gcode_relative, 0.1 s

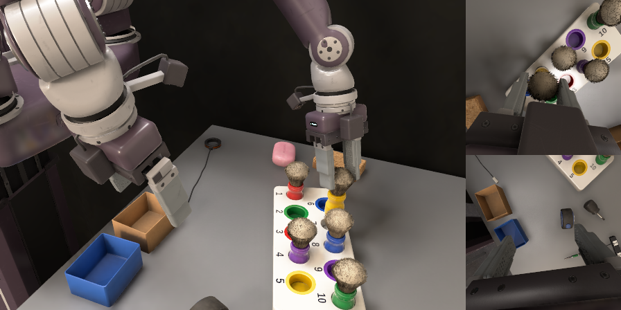R 347 -238 242, 12 29 -95, 91 -41 -1, 94. L 580 17 138, 19 -19 -96, -71 -71 0, 47. Camera 550 -590 545, -22 82 -53, 97 26 0

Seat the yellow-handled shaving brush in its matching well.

T1 G91 G1 X-0.3 Y0.0 Z0.1
T2 G91 G1 X0.4 Y0.0 Z0.4 A0.0 B0.0 C0.0 S37.4
